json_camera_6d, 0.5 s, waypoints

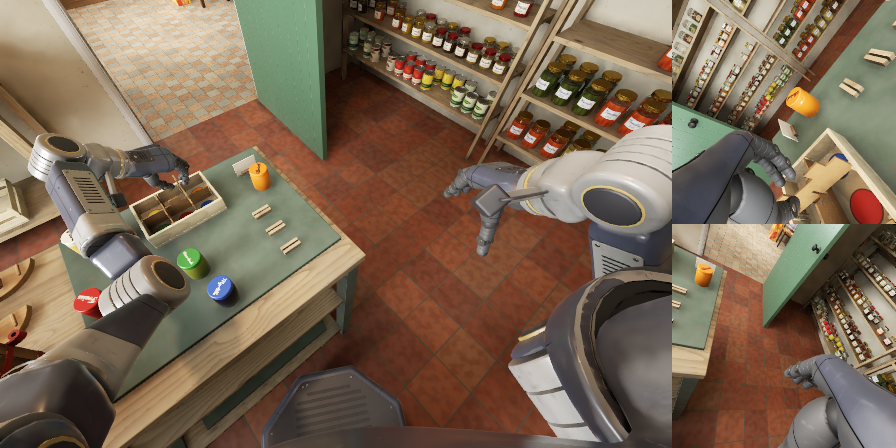R 215 -10 465, 0 56 83, -18 -81 55, 96, tips 15 -12 123, 21 106 124, 4 106 125, -13 107 122, -28 104 102. L -406 -107 717, -8 30 95, -78 58 -25, 17, tips 15 -31 124, 24 -63 125, 6 -63 125, -10 -40 65, -22 -39 59. Base. Camera 1429, 0 -56 -83
{"right": {"position": [0.215, -0.010, 0.465], "rotation": [-0.984, 0.148, -0.102, -0.180, -0.814, 0.552], "gripper": 0.096, "thumb": [0.015, -0.012, 0.123], "index": [0.021, 0.106, 0.124], "middle": [0.004, 0.106, 0.125], "ring": [-0.013, 0.107, 0.122], "little": [-0.028, 0.104, 0.102]}, "left": {"position": [-0.406, -0.107, 0.717], "rotation": [0.626, 0.758, -0.184, -0.775, 0.582, -0.246], "gripper": 0.017, "thumb": [0.015, -0.031, 0.124], "index": [0.024, -0.063, 0.125], "middle": [0.006, -0.063, 0.125], "ring": [-0.010, -0.040, 0.065], "little": [-0.022, -0.039, 0.059]}, "base": [0.000, 0.000, 0.000]}

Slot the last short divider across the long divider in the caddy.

{"right": {"position": [0.215, -0.010, 0.465], "rotation": [-0.984, 0.148, -0.102, -0.180, -0.814, 0.552], "gripper": 0.096, "thumb": [0.015, -0.012, 0.123], "index": [0.021, 0.106, 0.124], "middle": [0.004, 0.106, 0.125], "ring": [-0.013, 0.107, 0.122], "little": [-0.028, 0.104, 0.102]}, "left": {"position": [-0.403, -0.105, 0.712], "rotation": [0.639, 0.731, -0.239, -0.768, 0.597, -0.231], "gripper": 0.012, "thumb": [0.015, -0.035, 0.124], "index": [0.024, -0.058, 0.125], "middle": [0.006, -0.059, 0.125], "ring": [-0.010, -0.040, 0.065], "little": [-0.021, -0.039, 0.059]}, "base": [0.000, 0.000, 0.000]}
